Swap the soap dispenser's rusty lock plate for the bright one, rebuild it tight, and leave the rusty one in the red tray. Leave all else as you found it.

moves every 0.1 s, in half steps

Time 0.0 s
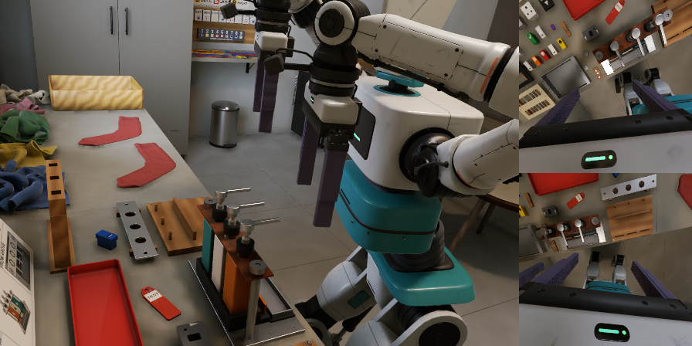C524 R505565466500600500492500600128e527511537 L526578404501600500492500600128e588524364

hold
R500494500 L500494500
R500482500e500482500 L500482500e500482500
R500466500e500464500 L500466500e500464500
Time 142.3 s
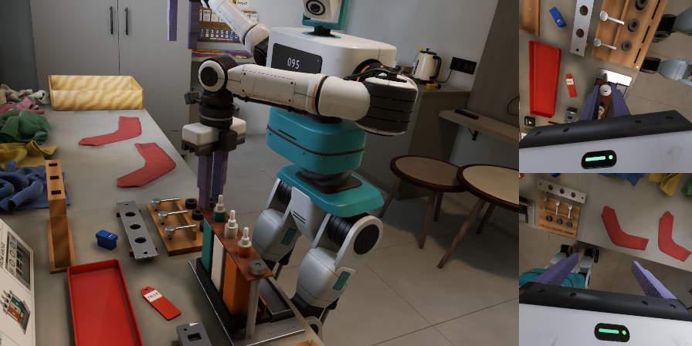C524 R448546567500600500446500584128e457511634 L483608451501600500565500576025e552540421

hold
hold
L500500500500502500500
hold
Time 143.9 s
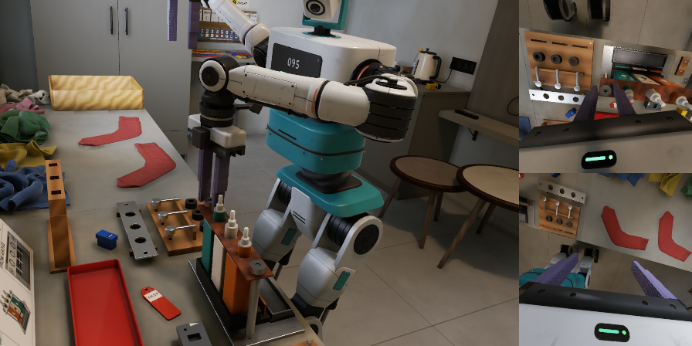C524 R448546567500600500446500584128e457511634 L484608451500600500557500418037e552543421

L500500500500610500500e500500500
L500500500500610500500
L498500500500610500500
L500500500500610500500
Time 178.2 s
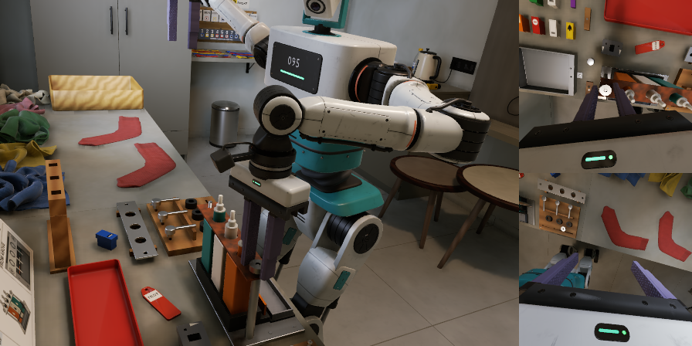C524 R448546567500600500446500584128e457510634 L508609399500600500434500575035e581547417

hold
hold
hold
L500500500500492500500
L500500500500454500500e500492502
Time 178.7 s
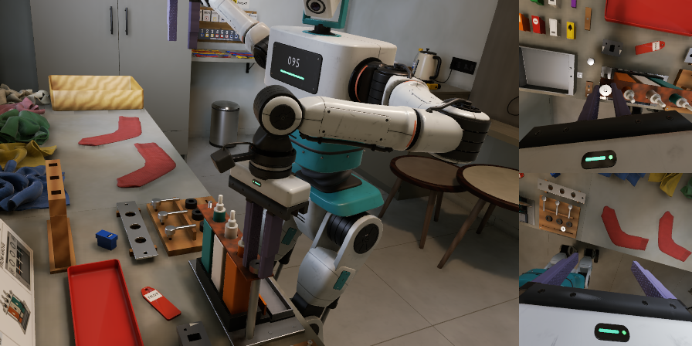C524 R448546567500600500446500584128e457510634 L508609399500600500432500573027e581547417

L500500500502412500500
L500500500502394500500
L500500500502390500500
L500500500500390500500
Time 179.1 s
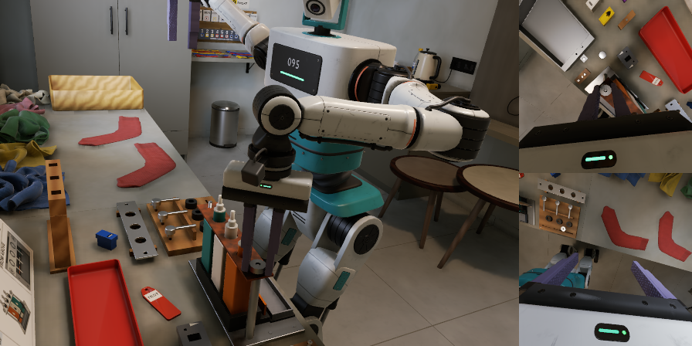C524 R448546567500600500446500584128e457510634 L508609399501600500400501507027e581546417

L500500500500390502500
L500500500500390502500
L500500500500390502500e500496500
L500500500500390502500
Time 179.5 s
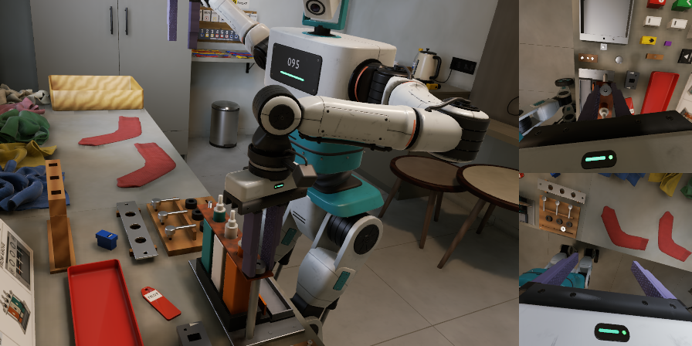C524 R448546567500600500446500584128e457510634 L508608399501600500428501430027e581546417

L500500500500388502500
L498500500500388502500
L498500500500390502500e500496500
L498500500500390502500
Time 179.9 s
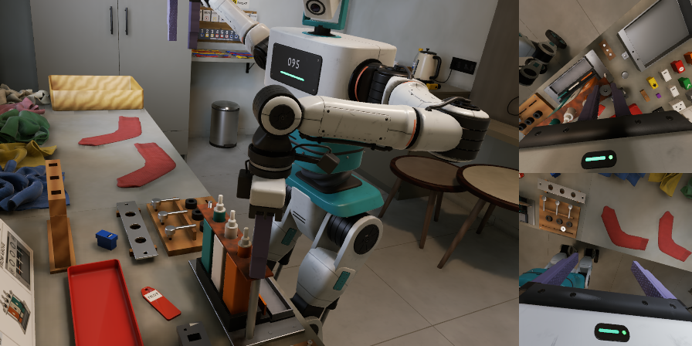C524 R448546567500600500446500584128e457510634 L508608399501600500495500400027e581546417

L498500500500390502500
L500500500500390500500
L500500498500390500500
L500500498500390500500e500496500
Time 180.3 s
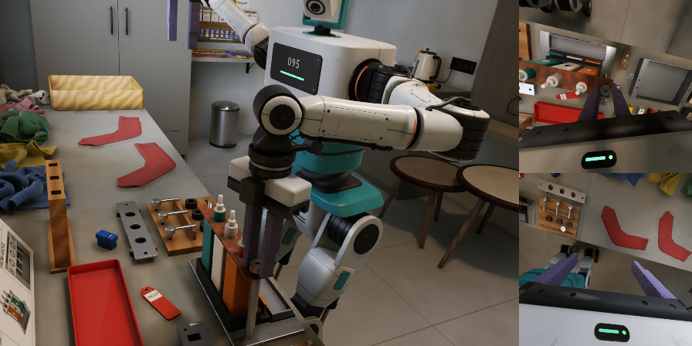C524 R448546567500600500446500584128e457510634 L508608400500600500578500437027e581547417

L500500498500390500500
L500500498500390500500
L500500498500388500500
L500500498500388500500
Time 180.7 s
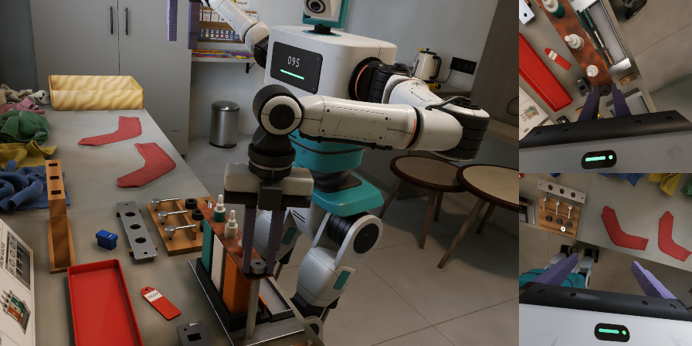C524 R448546567500600500446500584128e457510634 L508608400500600500599499517027e581546417

L500500498500390500500e504492503
L502500498500390500500
L502500498500390500500
L500500498500390500500
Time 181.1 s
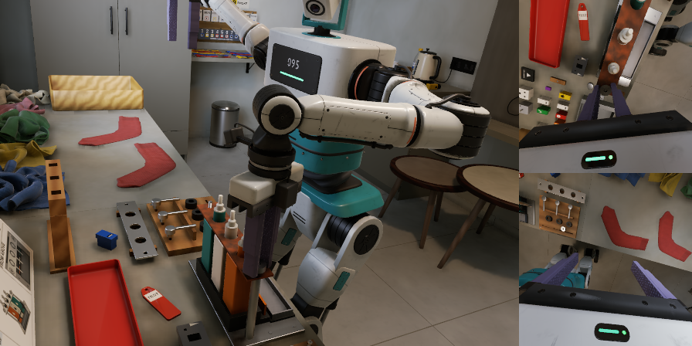C524 R448546567500600500446500584128e457510634 L508608399500600500553499585027e581546417

L502500498500396500500
L502500498500436500500
L500500500500478500500
hold
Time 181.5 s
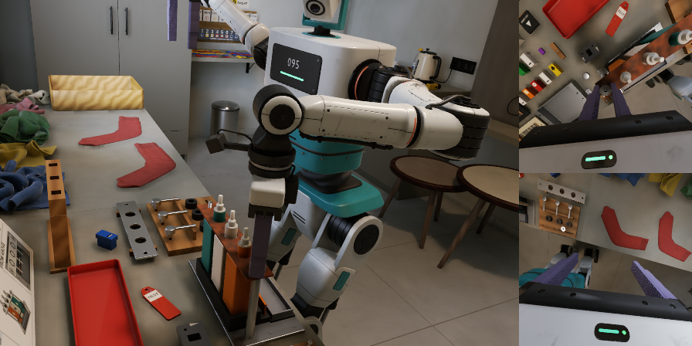C524 R448546567500600500446500584128e457510634 L508608399500600500506500600027e581546417

hold
L500500500500500500510
hold
hold
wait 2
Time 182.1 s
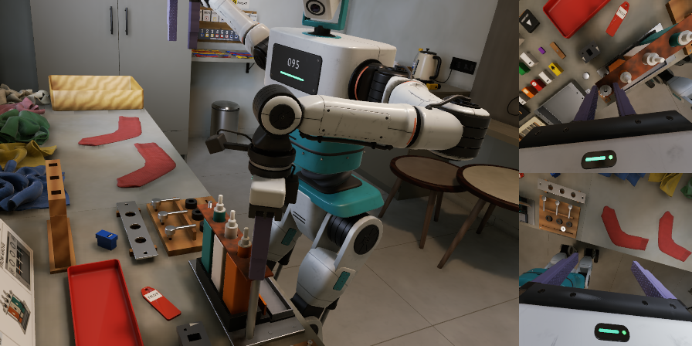C524 R448546567500600500446500584128e457510634 L508608399500600500505500600037e581546417

hold
L500500500500508500500
L500500500500548500500
L502500500500590500500
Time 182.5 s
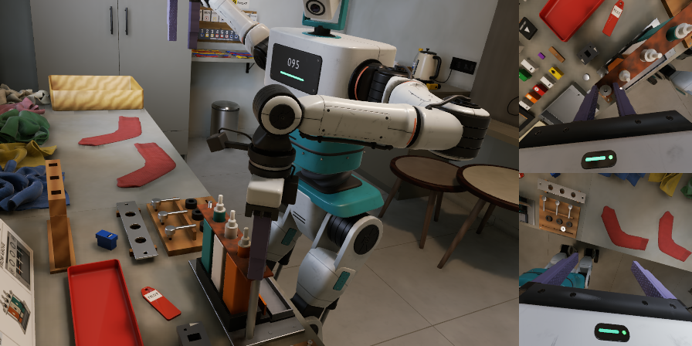C524 R448546567500600500446500584128e457510634 L508608399500600500521500598037e581546417

L500500500498606500500
L500500500498610500500e500496500
L500500500500610500500
L500498500500610500500
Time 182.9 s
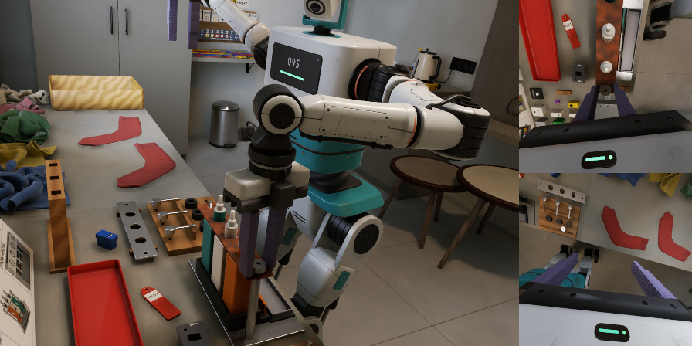C524 R448545567500600500446500584128e457510634 L508608399500600500581500559037e581546417

L500500498500610500500
L500500498500610500500
L500500500500610500500
Re502500500 L500500500500610500500e500494500
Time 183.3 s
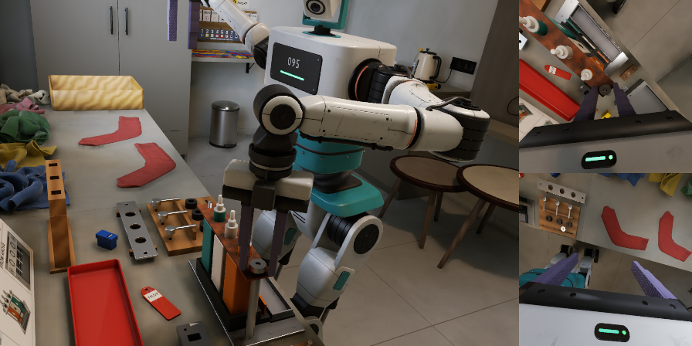C524 R448546567500600500446500584128e457510634 L508608399500600500595500469037e581547417

L500500500498610500500
L498500500498610500500
L500500500500610500500
L500500500500610500500
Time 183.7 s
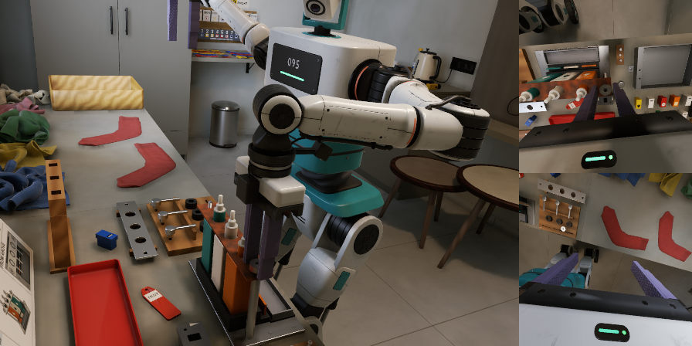C524 R448546567500600500446500584128e457510634 L508608399500600500549500413037e581546417

L500500500500610500500
L500500500500610500500
L500500500500610500500e498496500
L500500500500610498500
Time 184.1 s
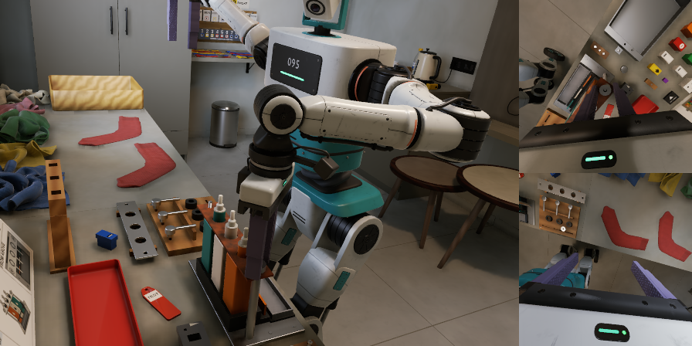C524 R448546567500600500446500584128e457510634 L508608399500600500457500410037e581546417

L500500500500610500500
L500500500500610500500
L500500500498610500500
L500500500498610500500
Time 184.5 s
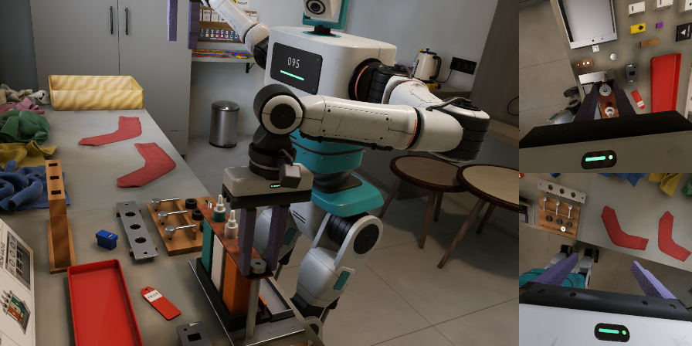C524 R448546567500600500446500584128e457510634 L508608399500600500404500472037e581547417

Re502500500 L500500500500610500500e500494500
L500500500500610498500
L500500500500610498500
L500500500500602500500
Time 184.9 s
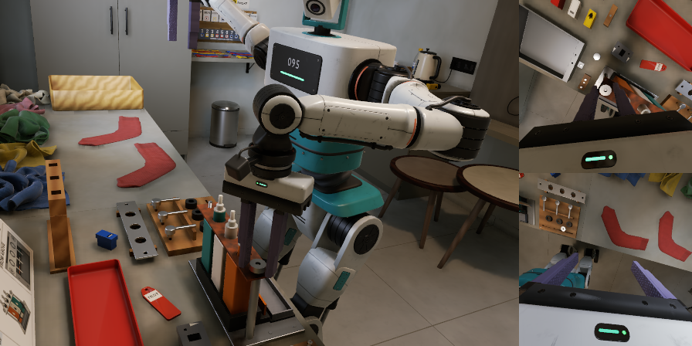C524 R448546567500600500446500584128e457510634 L508608399500600500415500553037e581546417

L500500500500562500500
L500500500500522500500
hold
hold
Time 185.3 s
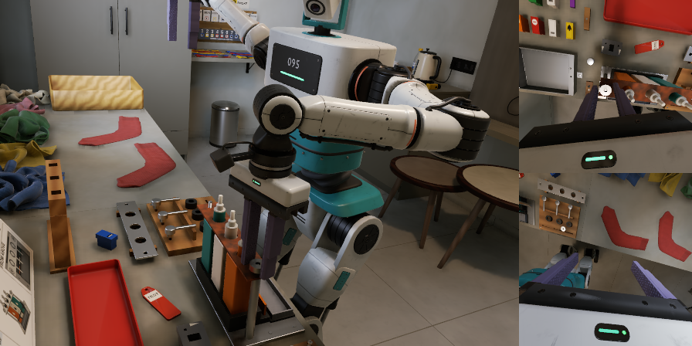C524 R448546567500600500446500584128e457510634 L508608399500600500434500575037e581547417

L500500500500498500463
hold
hold
hold
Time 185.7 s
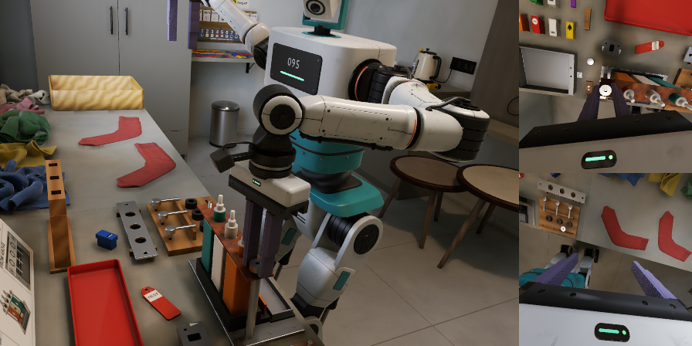C524 R448546567500600500446500584128e457510634 L508608399500600500433500575027e581547417

hold
hold
L500500500500492500500
L500500500500454500500
L500500500500412500500
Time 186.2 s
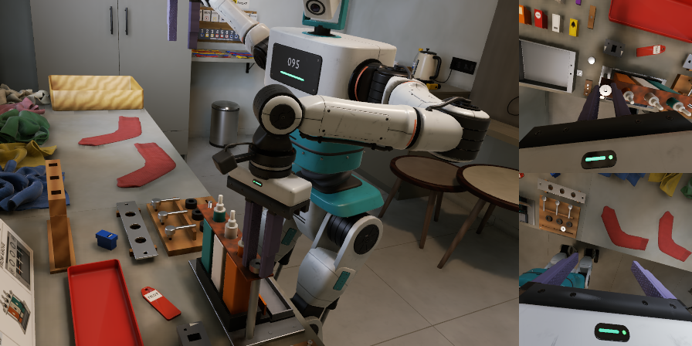C524 R448546567500600500446500584128e457510634 L508608399500600500423500563027e581547417

L500500500500394500500
L500500500500390500500e500496500
Re494506497 L500500500500390500500
L500500500500390500500e500496500
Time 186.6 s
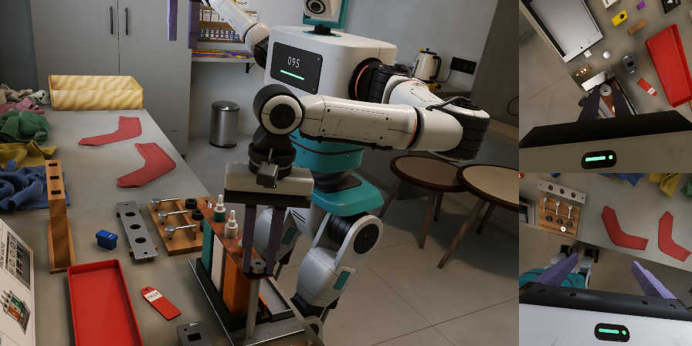C524 R448545567500600500446500584128e457510634 L508608399500600500400500496027e581547417

L500500500500390500500
L500500500500390502500
L500500500500388500500
L500500500500388500500
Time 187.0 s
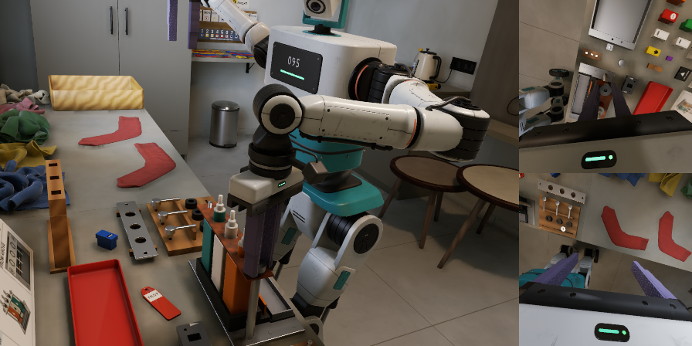C524 R448546567500600500446500584128e457510634 L508608399501600500436500423027e581546417

Re502500500 L498500500500390502500e502494500
L498500500500390502500
L498500500500390502500
L498500500500390502500
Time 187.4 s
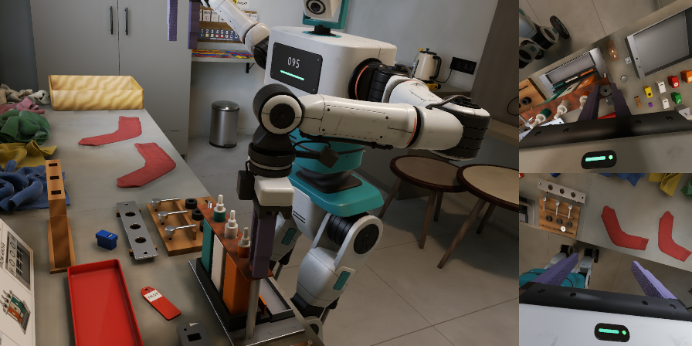C524 R448546567500600500446500584128e457510634 L508608399501600500526500404027e581546417

L498500500500390502500
L498500498500390502500
Re502500500 L498500498500390500500e502494500
L498500498500390500500
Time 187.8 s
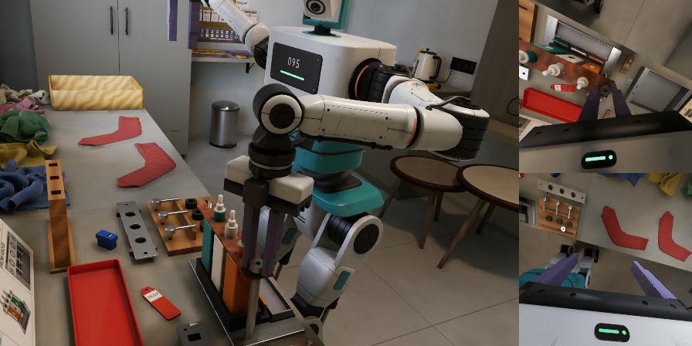C524 R448546567500600500446500584128e457510634 L508608400501600500590500456027e580546417

L500500498500388502500
L500500498500388502500
L500500498500390500500
L500500498500390500500
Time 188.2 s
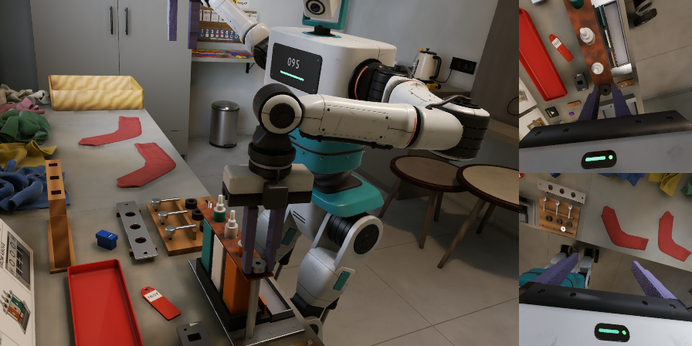C524 R448546567500600500446500584128e457510634 L508608400501600500593499538027e581546417

R500500498 L500500498500390500500
L502500498500390500500e502496500
L502500498500388500500
L502500498500396500500
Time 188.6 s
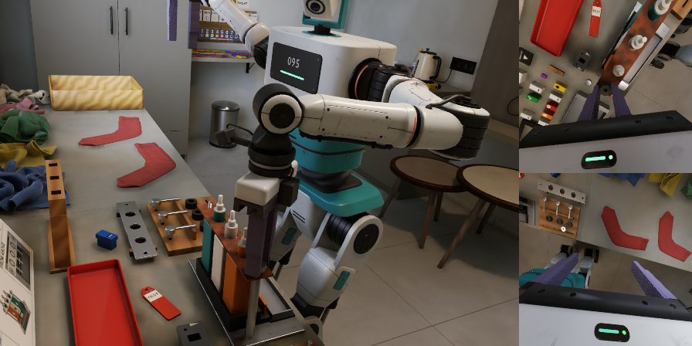C524 R448546567500600500446500584128e457510634 L508608399500600500533499594027e581546417

L502500498500436500500
hold
hold
hold
L502500498500500500510
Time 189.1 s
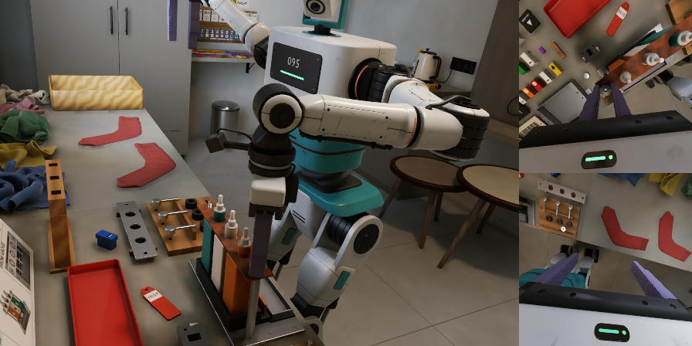C524 R448546567500600500446500584128e457510634 L508608399500600500505500600027e581546417

R500500502 L500500500
hold
hold
L500500500500526500500
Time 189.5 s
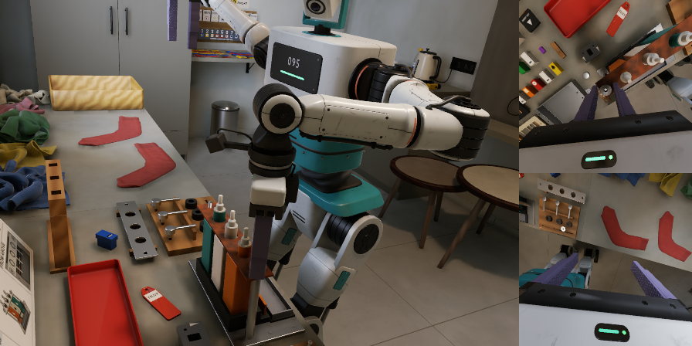C524 R448546567500600500446500584128e457510634 L508608399500600500507500600037e581546417

L500500500500572500500
Re502500500 L502500500500602500500e502494500
L500500500500610500500
L500500500498612500500
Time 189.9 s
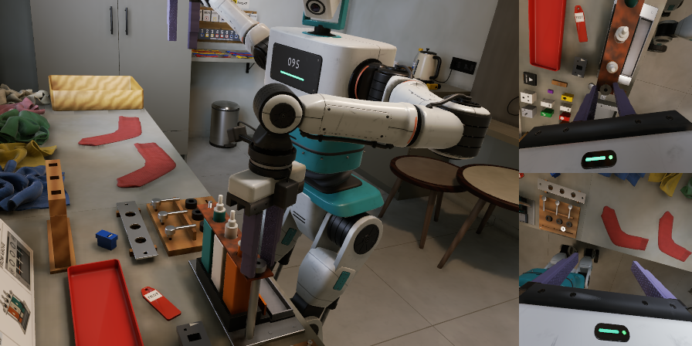C524 R448546567500600500446500584128e457510634 L508608399500600500574500567037e581545417

L500502500498612500500
L500500500500612500500
L500500500500612500500
L500500500500612500500
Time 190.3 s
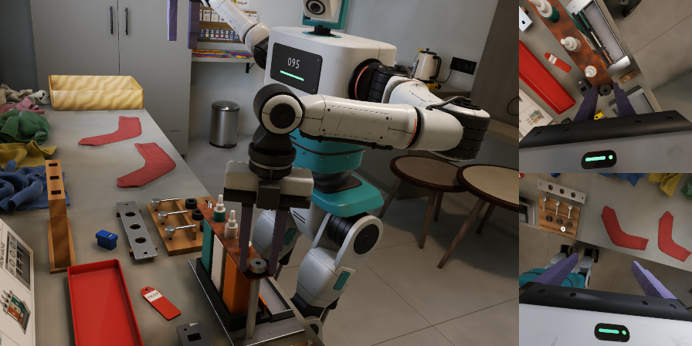C524 R448546567500600500446500584128e457510634 L508608399500600500599500488037e581546417

L500500500500612500500e498496500
Re496504497 L500500500500610500500
L500500500500610500500
L500500500500612500500
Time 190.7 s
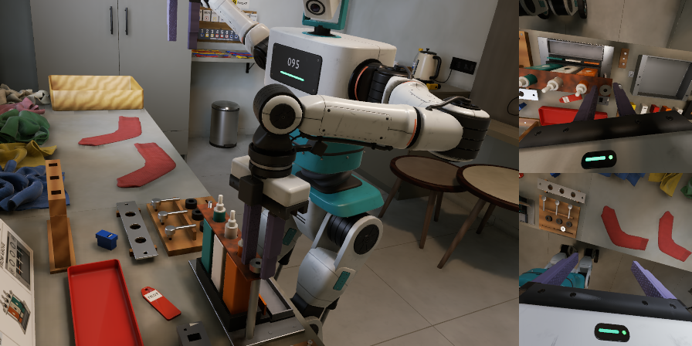C524 R448546567500600500446500584128e457511634 L508608399500600500565500424037e581546417

L500500500498612500500e498496500
L500500500498612500500
L500500500500612500500
L500500500500612500500
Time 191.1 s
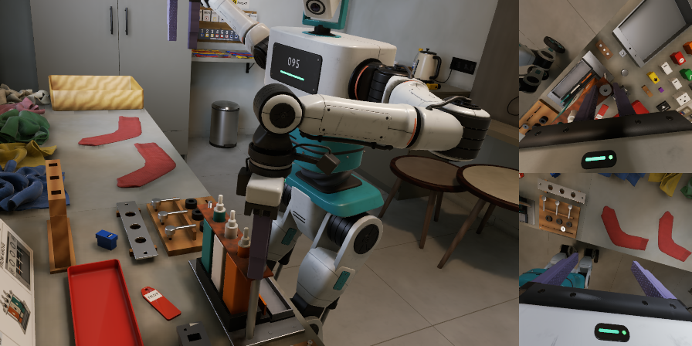C524 R448546567500600500446500584128e457510634 L508608399500600500474500404037e581546417

L500500500500610500500
L500500500500610500500
Re502500500 L500502500500612498500e498494500
L500502500500612498500
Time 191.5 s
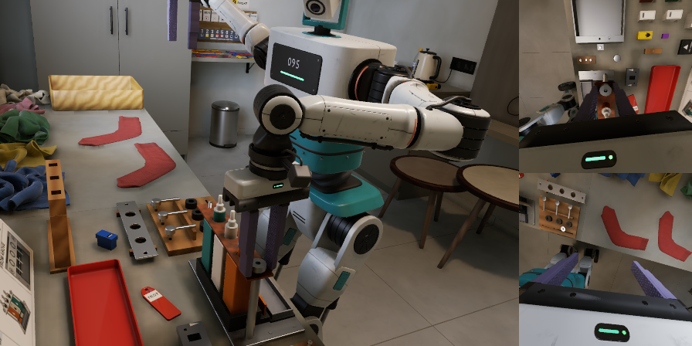C524 R448546567500600500446500584128e457510634 L508608399500600500410500457037e581546417

L500498500500612500500
L500500500500586500500
L500500500500540500500
L500500500
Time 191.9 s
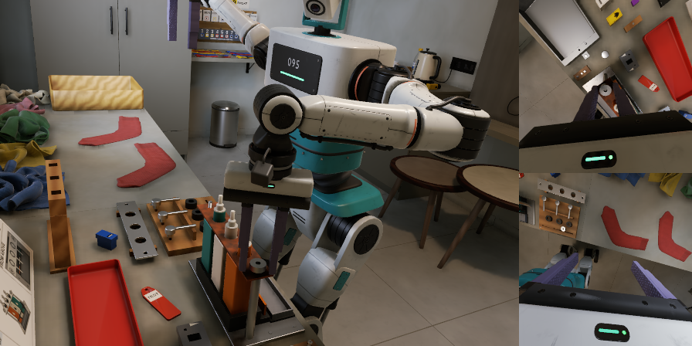C524 R448546567500600500446500584128e457510634 L508608399500600500400500505037e581546417

hold
hold
L500500500500500500463
hold
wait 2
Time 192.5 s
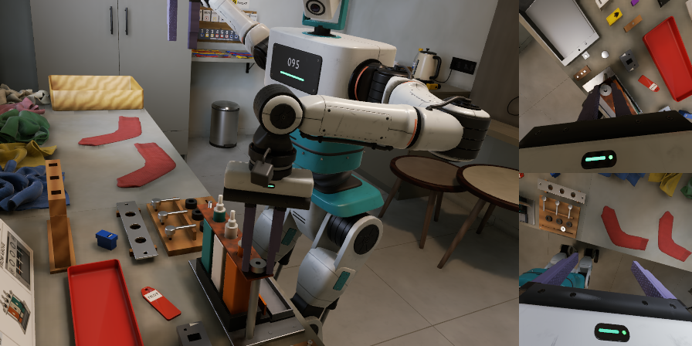C524 R448546567500600500446500584128e457510634 L508608399500600500400500505027e581546417

hold
hold
L500500500500474500500
L500500500500430500500
L500500500500400500500
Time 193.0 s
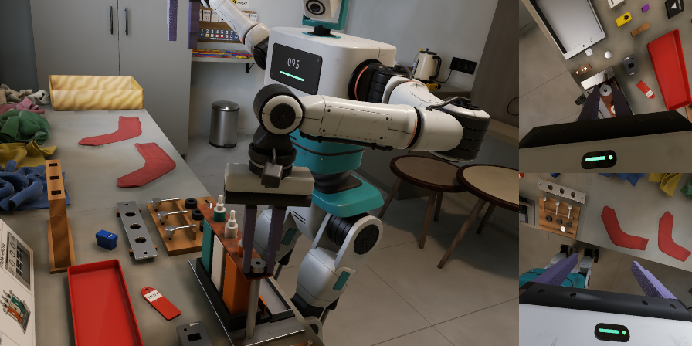C524 R448546567500600500446500584128e457510634 L508608399500600500402500480027e581547417

L500500500500390500500
L500500500500388500500e498496500
L500500500500388500500
L500500500500388500500
